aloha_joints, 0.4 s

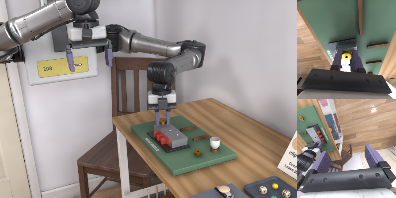R joints 100 2 -72 59 -90 111 -121, 592 25 324, 0 0 -100, 0 -100 0, 94. L joints 75 52 -78 106 81 -92 -147, 510 271 73, 0 0 -100, 34 94 0, 24. Torso joints 324. Camera 1488 -138 527, -89 33 -33, 36 93 -5
[1.302, 0.907, -1.369, 1.845, 1.405, -1.603, -2.566, 0.26, 1.753, 0.038, -1.254, 1.036, -1.575, 1.940, -2.116, 1.00, 0.324]

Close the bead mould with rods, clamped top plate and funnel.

[1.304, 0.909, -1.377, 1.843, 1.407, -1.594, -2.903, 0.42, 1.753, 0.038, -1.254, 1.035, -1.575, 1.940, -2.116, 1.00, 0.324]
